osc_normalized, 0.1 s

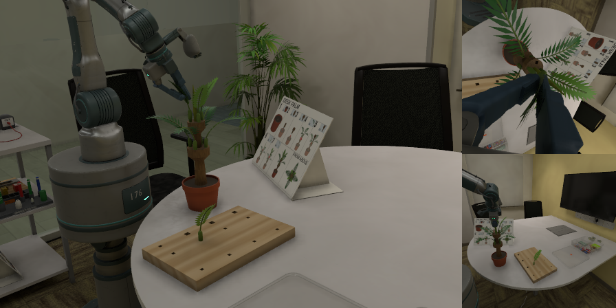R 385 9 372, 23 42 -88, 47 74 48, 2. Base. Camera 1189 -1202 652, -45 84 -31, 89 46 -5

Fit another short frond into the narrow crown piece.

[0.001, -0.001, -0.021, 0.000, 0.000, 0.000, 1.00, 0.000, 0.000, 0.000]
